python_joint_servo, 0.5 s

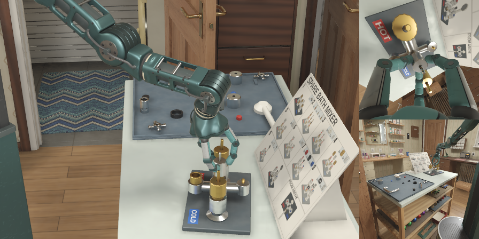R joints 74 49 35 21 -105 25, 276 -501 128, 14 -23 -96, -20 -96 20, 29, tips 0 -23 152, 20 12 153, -19 11 151. Torso joints 811. Base. Camera -717 -1300 956, 64 60 -48, 68 -73 -1
arm.servo_j([1.287, 0.851, 0.616, 0.369, -1.838, 0.434])
arm.gripper.move(0.029)
arm.move_thumb(0.000, -0.023, 0.152)
arm.move_index(0.020, 0.012, 0.153)
arm.move_middle(-0.019, 0.011, 0.151)
torso.move(0.811)
base.move(0.000, 0.000, 0.000)

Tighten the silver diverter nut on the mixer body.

arm.servo_j([1.371, 0.576, 1.072, 0.802, -1.504, 1.371])
arm.gripper.move(0.014)
arm.move_thumb(0.000, -0.010, 0.147)
arm.move_index(0.002, 0.001, 0.142)
arm.move_middle(-0.004, 0.001, 0.144)
